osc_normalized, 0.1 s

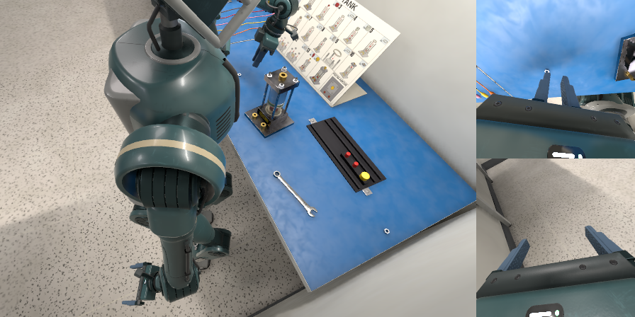R -183 -311 478, -82 -1 -57, -1 100 0, 110. L 235 387 987, -31 -1 -95, 0 -100 2, 22. Base. Camera 134 -428 1568, 6 55 -84, 100 2 9

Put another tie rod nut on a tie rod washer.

[0.000, 0.000, 0.000, 0.000, 0.000, 0.000, -1.00, -0.026, 0.022, -0.027, 0.002, 0.016, 0.114, 0.60, 0.000, 0.000, 0.000]
